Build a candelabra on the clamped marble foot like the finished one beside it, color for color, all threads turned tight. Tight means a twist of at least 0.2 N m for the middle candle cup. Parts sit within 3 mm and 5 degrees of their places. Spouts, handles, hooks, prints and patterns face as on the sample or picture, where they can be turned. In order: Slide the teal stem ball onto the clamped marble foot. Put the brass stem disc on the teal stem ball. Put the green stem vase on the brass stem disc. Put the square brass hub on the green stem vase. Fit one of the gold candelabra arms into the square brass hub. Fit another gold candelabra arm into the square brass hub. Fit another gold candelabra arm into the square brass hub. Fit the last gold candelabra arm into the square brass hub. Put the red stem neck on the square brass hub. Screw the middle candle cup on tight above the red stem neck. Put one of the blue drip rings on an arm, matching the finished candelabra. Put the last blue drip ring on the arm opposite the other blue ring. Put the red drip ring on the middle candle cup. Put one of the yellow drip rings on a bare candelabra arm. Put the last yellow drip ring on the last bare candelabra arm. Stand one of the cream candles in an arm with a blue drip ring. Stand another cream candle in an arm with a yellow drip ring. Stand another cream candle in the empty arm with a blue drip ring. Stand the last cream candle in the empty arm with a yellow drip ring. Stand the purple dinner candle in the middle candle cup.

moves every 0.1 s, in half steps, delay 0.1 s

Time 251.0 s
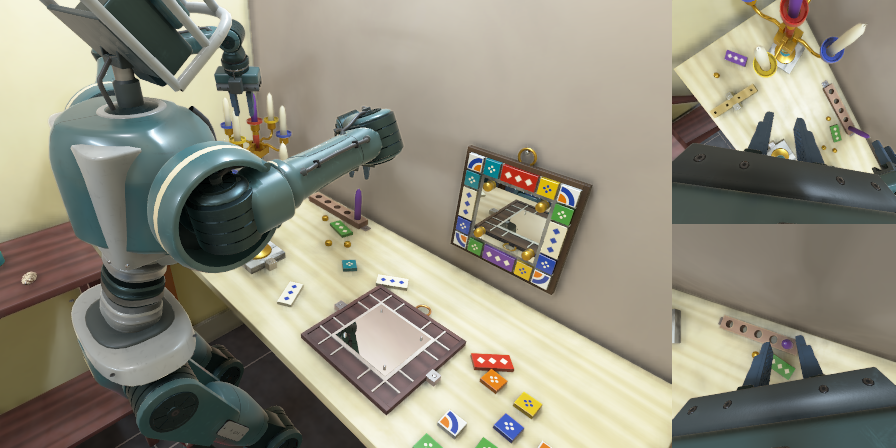C532 R521642536516585550595501469033e519574436 L441601550501597526600501494030e367560538

R503530506
R501516501
R501506499500502500500
hold
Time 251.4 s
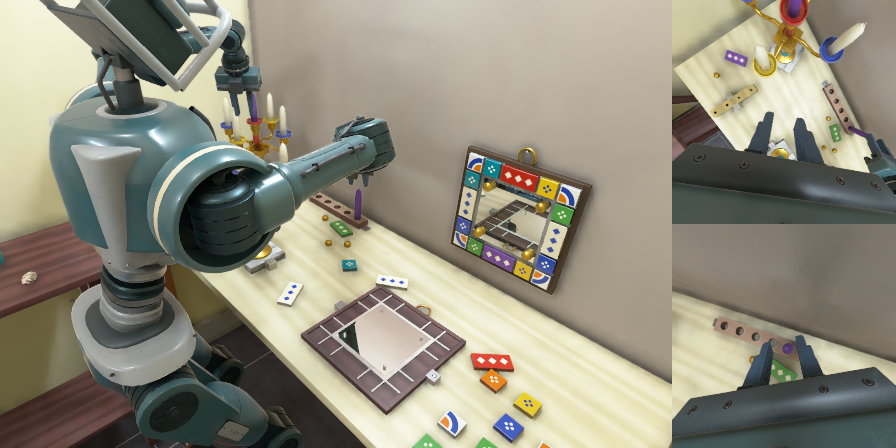C532 R522646537516585550595501468033e518577437 L441601550501597526600501494030e367560538

hold
R500516497
R500534497
R501554499
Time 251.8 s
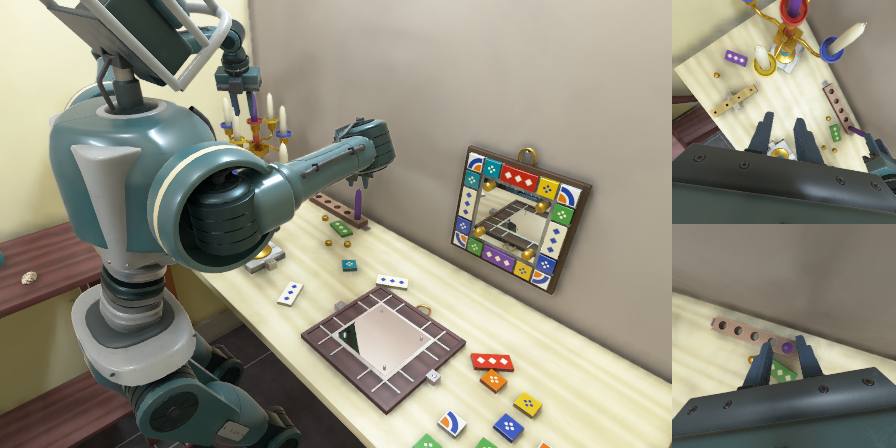C532 R522650536517585550595501468033e518579437 L441601550501597526600501494030e367560538

R500562500
R500554500
R500534500
R500516500
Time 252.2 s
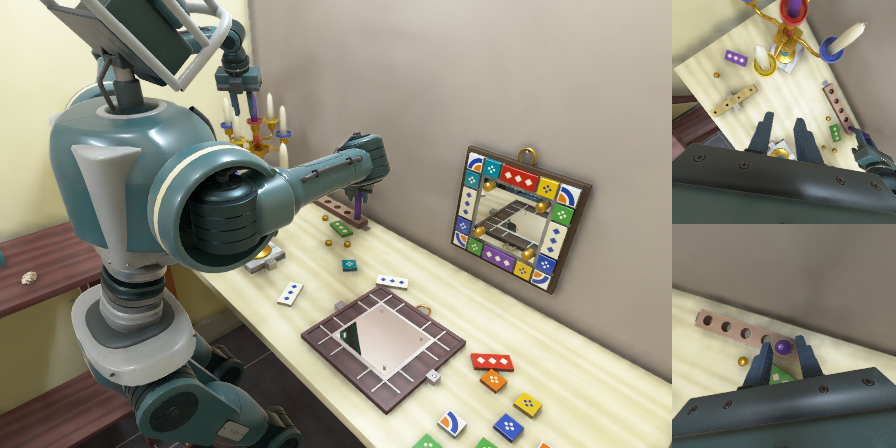C532 R522660536517585550595501468033e516586439 L441601550501597526600501494030e367560538

hold
hold
R500500500500500500479
hold
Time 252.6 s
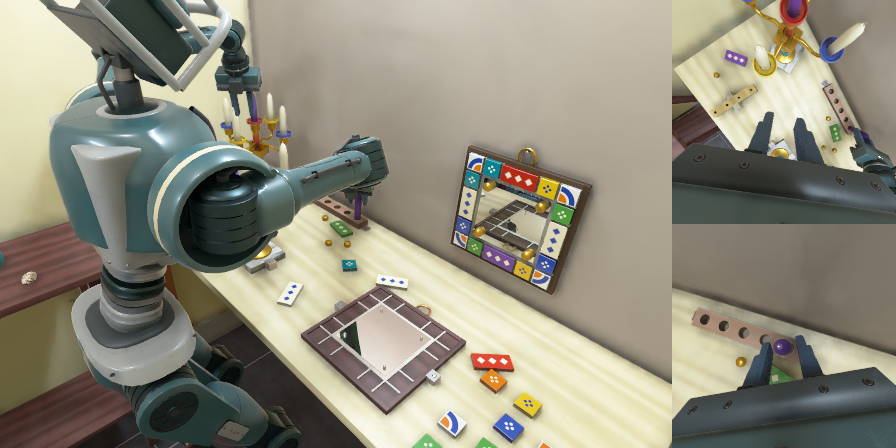C532 R522661536517585550595501468029e516586439 L441601550501597526600501494030e367560538

hold
hold
hold
hold
R500486500
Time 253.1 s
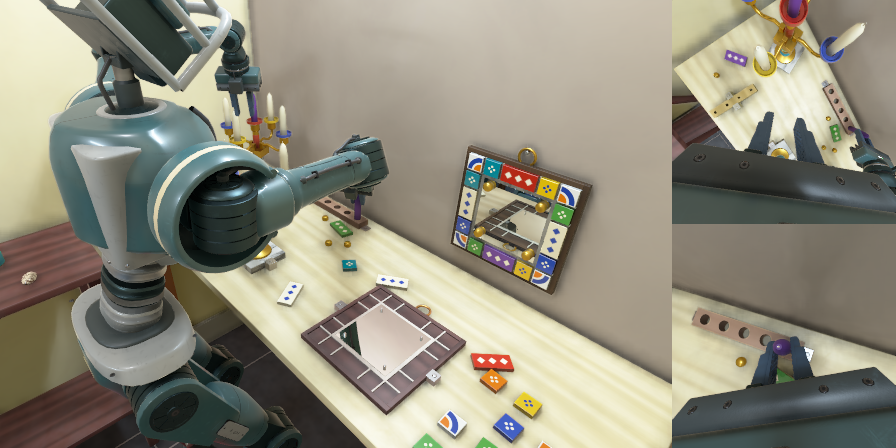C532 R522661536517585550595501468019e516586439 L441601550501597526600501494030e367560538

R500470500500500500504
R500454500
R500446500
R501442499e507460493
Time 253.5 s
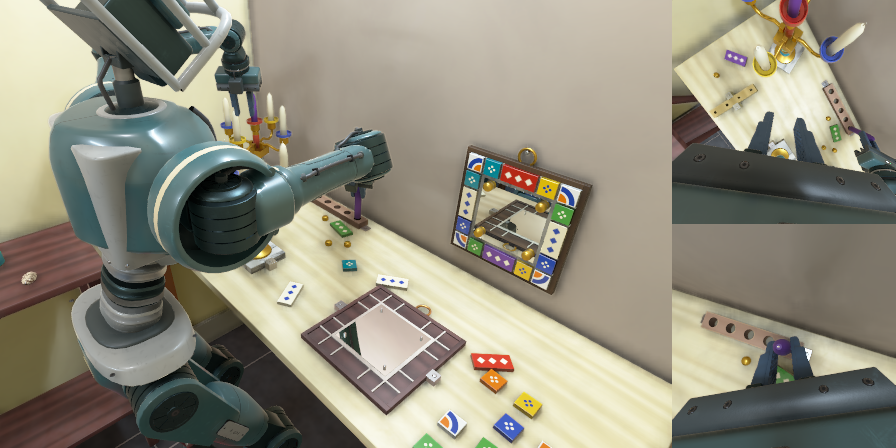C532 R522652536517585550595501468019e518581438 L441601550501597526600501494030e367560538

R500442500e506462492
R500440500e504464493
R499434499500498500500e506462492
R494414497500494500500
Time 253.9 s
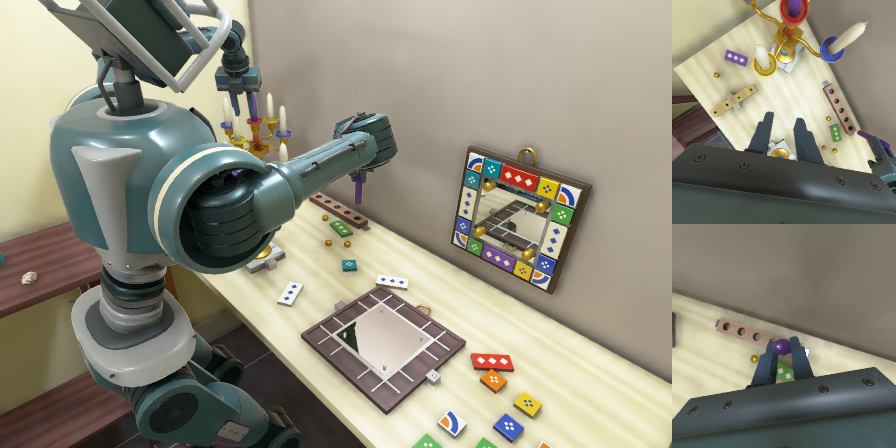C532 R522639536516585551595500468019e519572436 L441601550501597526600501494030e367560538

R488398493500490500500
R476386487500480500500
R462384480499470501500
R451390474499464501500
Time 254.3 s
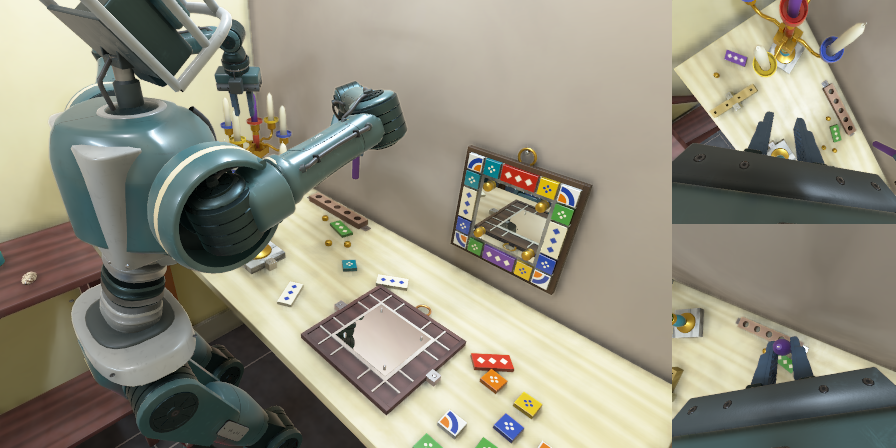C532 R516615533509585552598501482019e522561430 L441601550501597526600501494030e367560538

R442394467500460500500
R432404460501458501500
R421412454501458501500
R414424449499460501500
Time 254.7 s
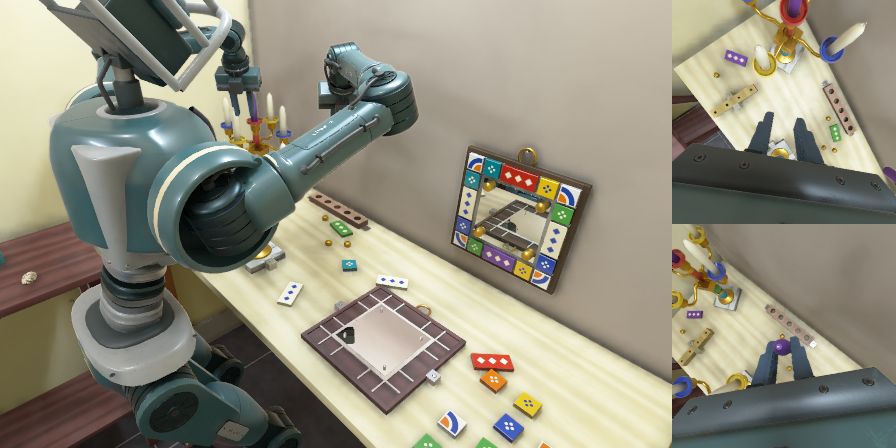C532 R502593525492584553599501513019e525552422 L441601550501597526600501494030e367560538

R407436445499460501500
R403448440499460501500
R399456436500458500500e499476482
R393470433500458500500
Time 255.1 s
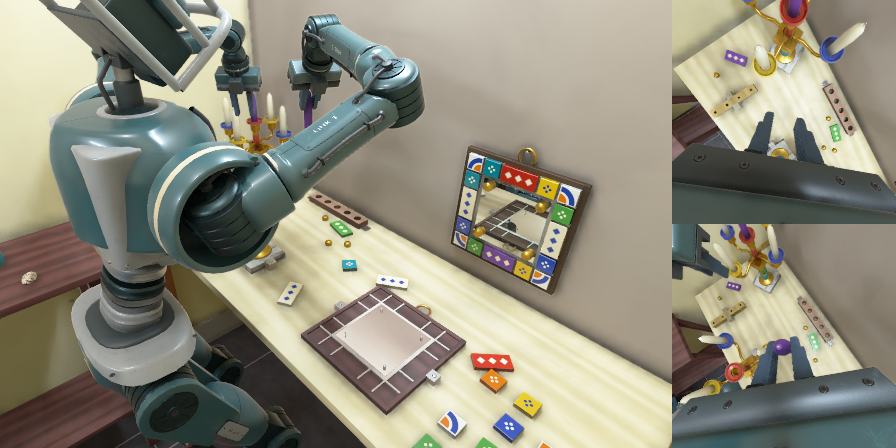C532 R481581512477584548591501542019e525547418 L441601550501597526600501494030e367560538

R390486433499460501500
R395508434499466501500
R403526440499474501500
R422546452499484501500
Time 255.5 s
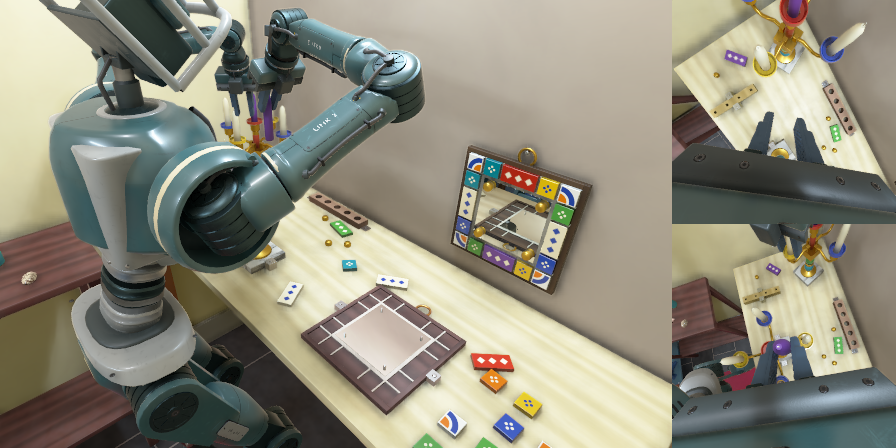C532 R458581497466585541577501564019e525546417 L441601550501597526600501494030e367560538

R446560466
R472556482
R489542494
R499528499500498500500
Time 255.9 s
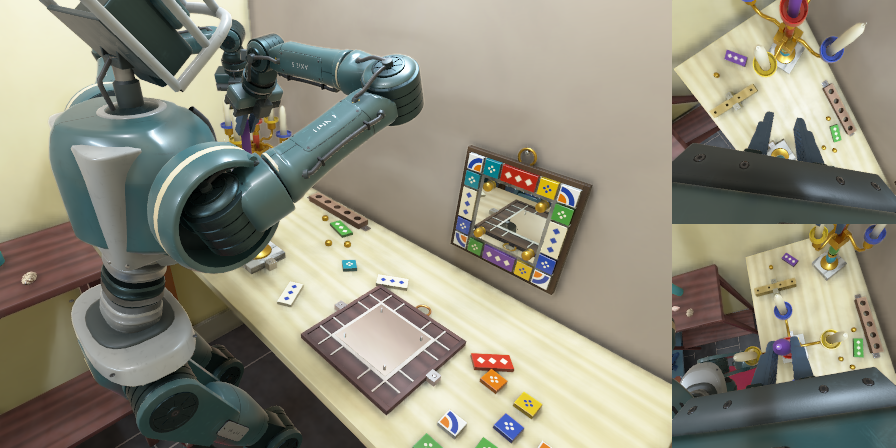C532 R451593492464585539575501566019e525548419 L441601550501597526600501494030e367560538

R500514500
hold
hold
hold
R500512503
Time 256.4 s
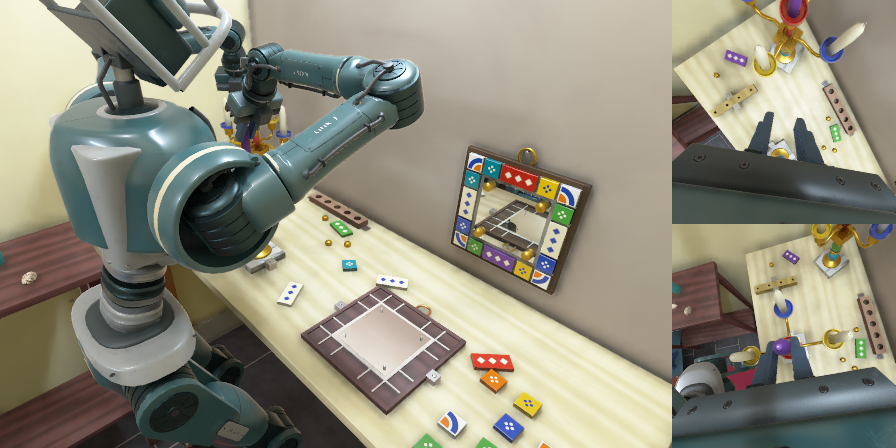C532 R451594492464585539575501566019e525549419 L441601550501597526600501494030e367560538

R500524503e500502503
R499534501
R500534500
R500528500
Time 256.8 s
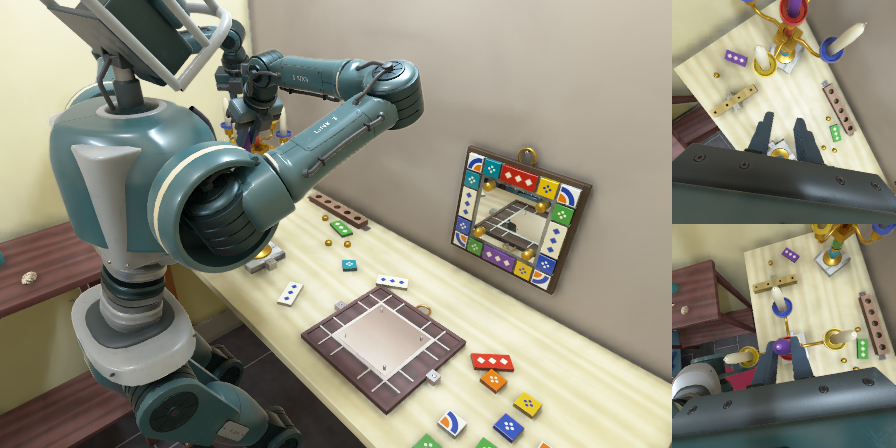C532 R451600493464585539575501566019e526551420 L441601550501597526600501494030e367560538

R500520500
R500516500
R500516500
R500520500
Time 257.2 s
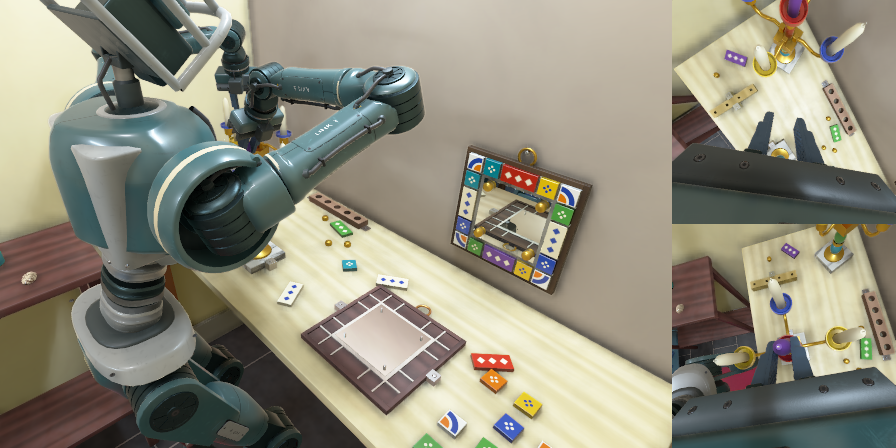C532 R451604493464585539575501566019e526552420 L441601550501597526600501494030e367560538

R500524500
R500526500
R500524500
R500516500
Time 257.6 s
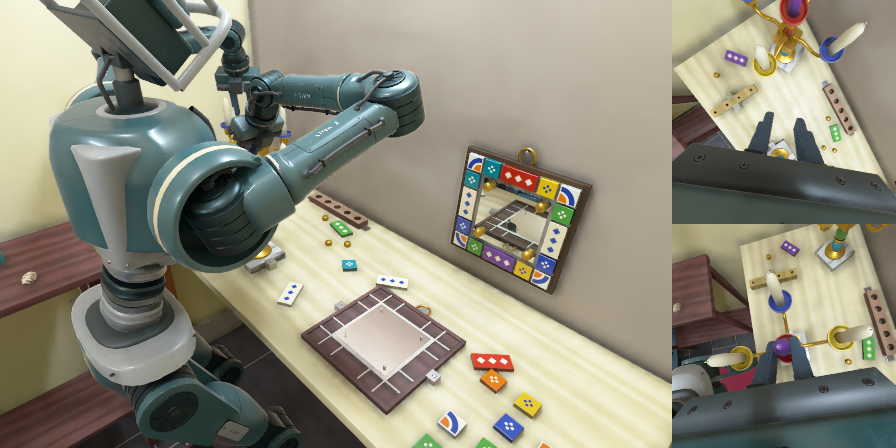C532 R451608493464584540575501566019e526554421 L441601550501597526600501494030e367560538

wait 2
R500506500
R500502500
hold
R500500500499500499511
hold
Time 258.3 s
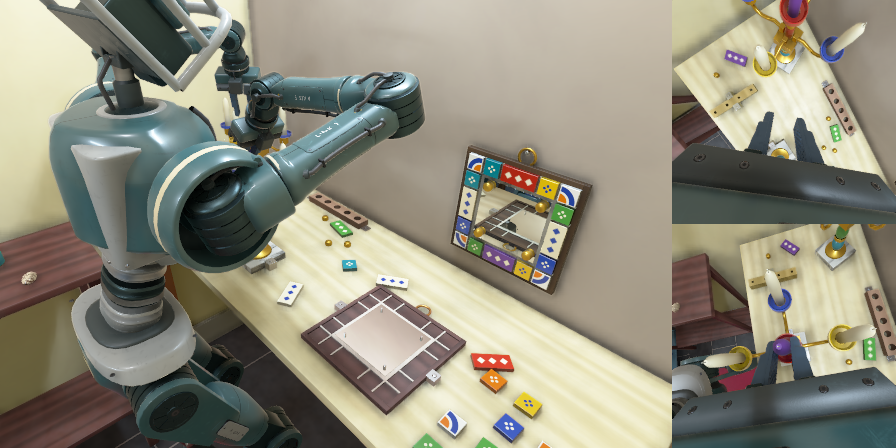C532 R451608493464584539575501566019e526554421 L441601550501597526600501494030e367560538

hold
hold
R501498499
R506486495
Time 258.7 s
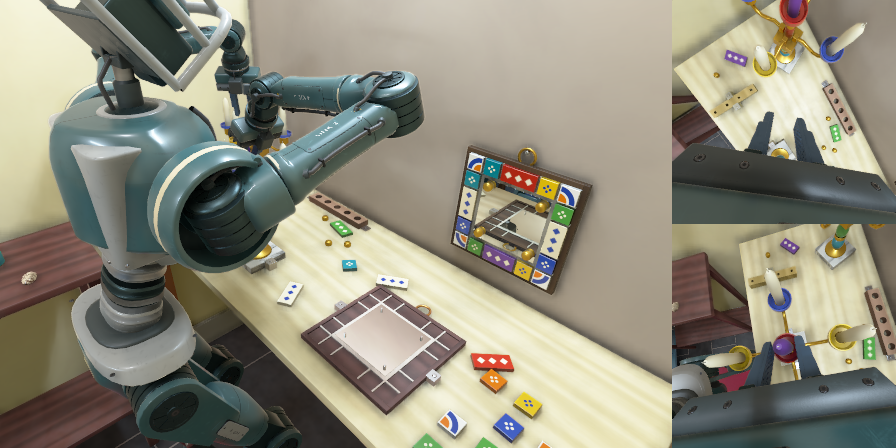C532 R451608493464585539575501566030e526554421 L441601550501597526600501494030e367560538

R512470489
R521446475
R528428460
R539426442
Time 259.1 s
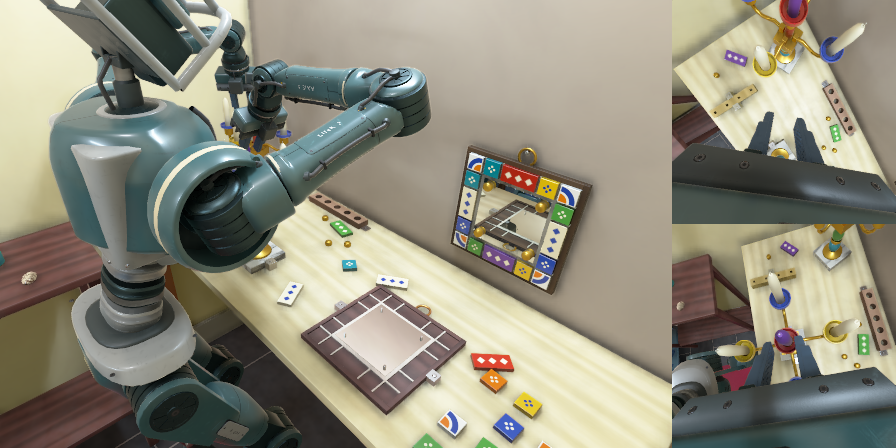C532 R455598488464585539575501566030e529550414 L441601550501597526600501494030e367560538

R545436434
R536462445
R525484463e513498452
R512496483
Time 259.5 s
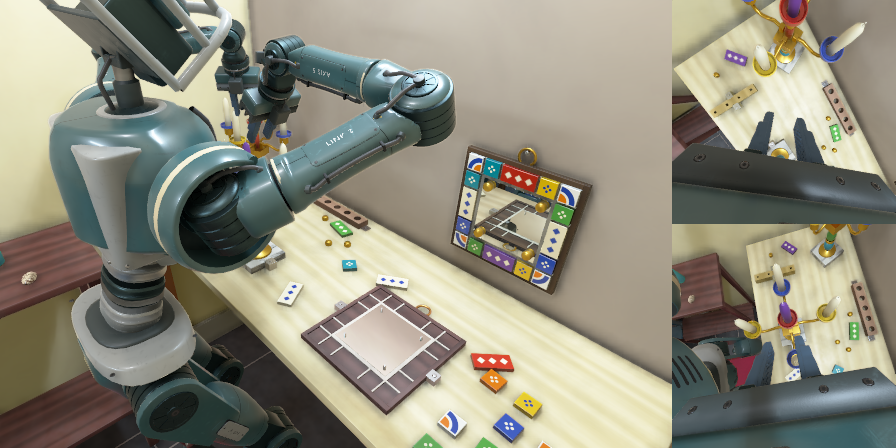C532 R463588476464585539575501566030e534549400 L441601550501597526600501494030e367560538

R503500494
hold
hold
B499500500
B490500500
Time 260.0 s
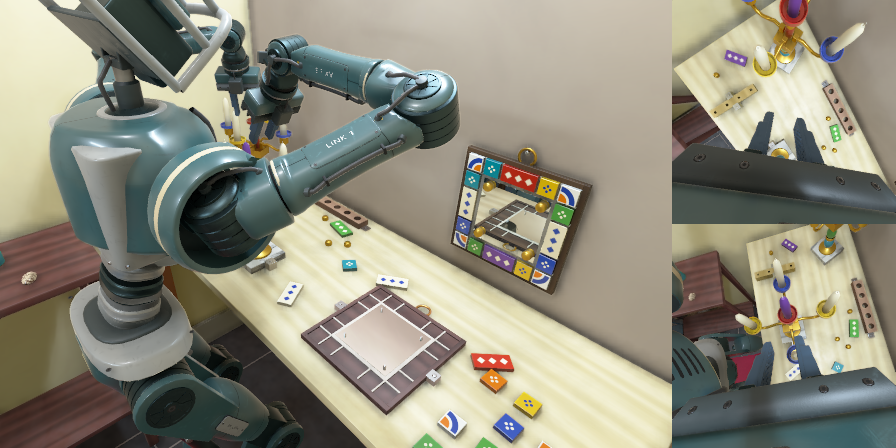C532 R463588475464585539575501566030e534549398 L441601550501597526600501494030e367560538

B475500501
L496498496500500500500 B461500502
B454500502
B458500502
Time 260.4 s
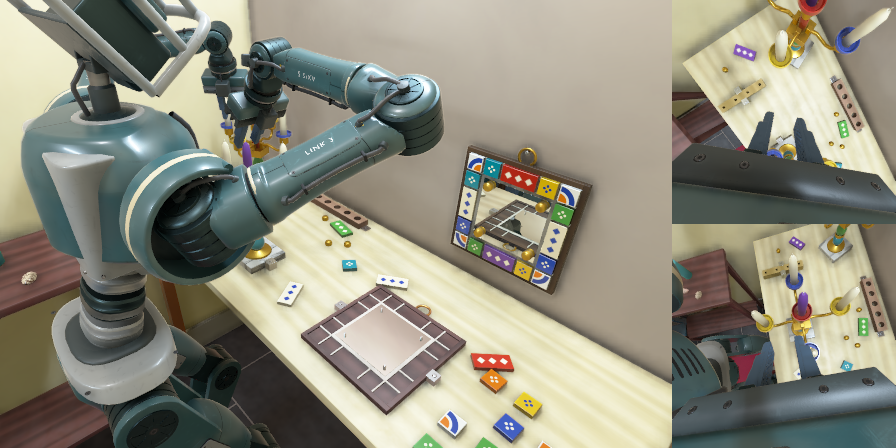C532 R451588465464585539575501567030e523549390 L430601540501597526600501494030e355560528

B470500502
B487500501
hold
hold
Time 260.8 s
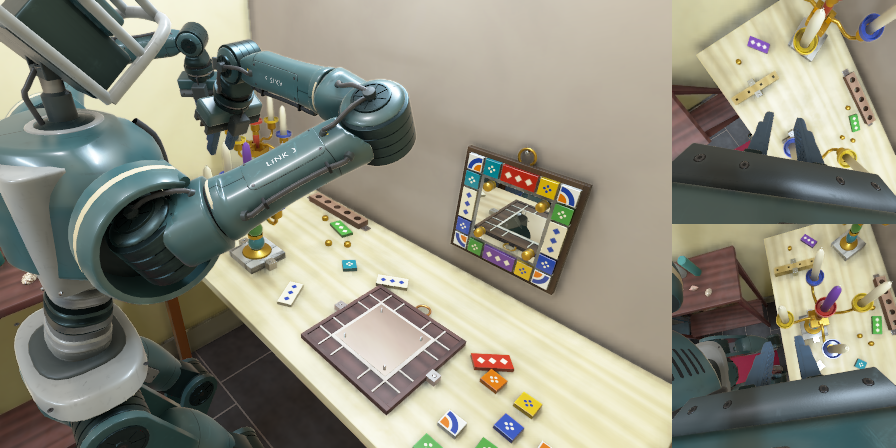C532 R445588460464585539574501567030e517549384 L423601535501597526600501495030e349560523

hold
hold
hold
R501500501
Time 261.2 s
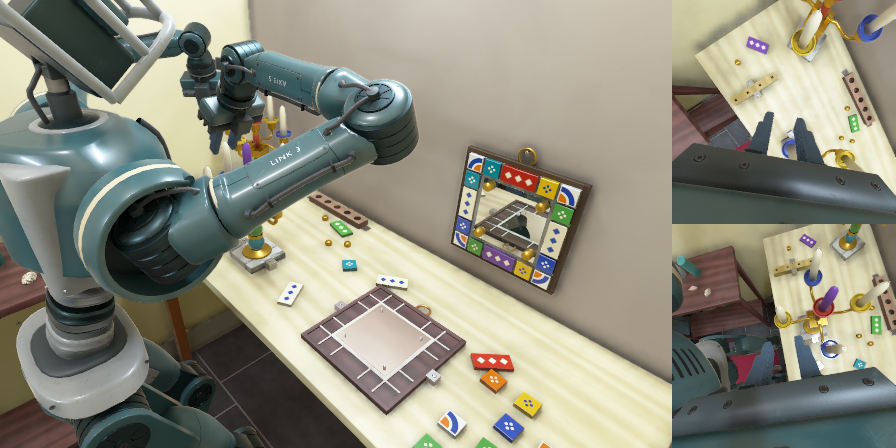C532 R446588461464585539574501567030e517549385 L424601535501597526600501495030e349560523

hold
hold
R493508507499502499500
R485520516499504499505
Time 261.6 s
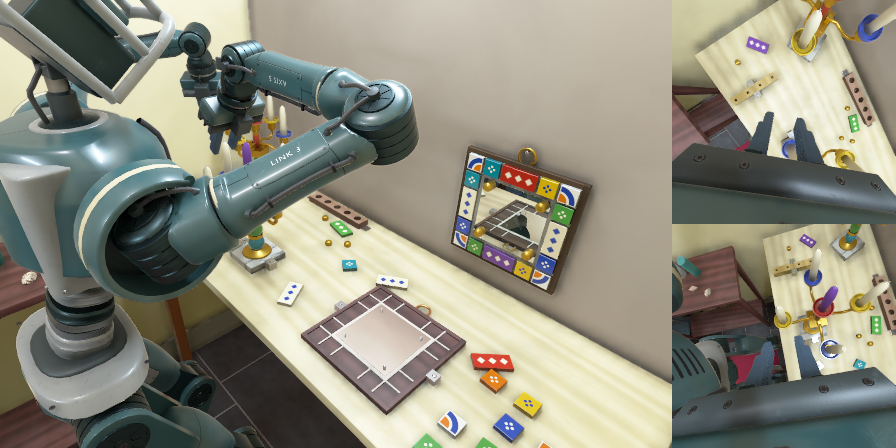C532 R445589461465585539575501566030e517548386 L424601535501597526600501495030e349560523

R476538530494512497500
R466556543490520495529
R454572548490526493500
R452584545490526493523
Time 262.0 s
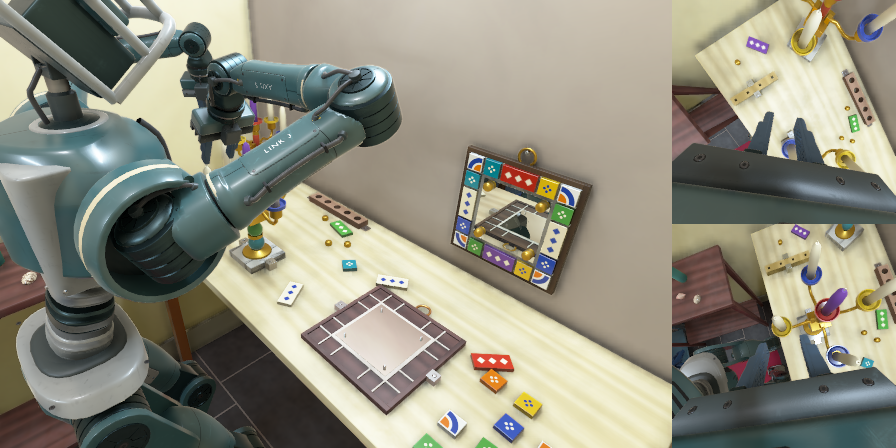C532 R438600470473589538583502556053e510545399 L424601535501597526600501495030e349560523

R458588534492524494500
R468582521496518496500e457502559
R483562511e473504536
R493542504
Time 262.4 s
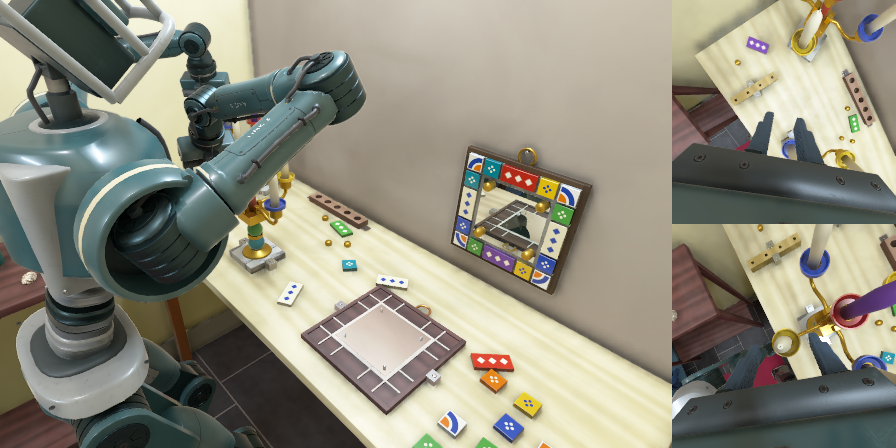C532 R431618475481591537589501545067e500545413 L424601535501597526600501495030e349560523

R500524500
R501512499500502500500
R500504500
hold
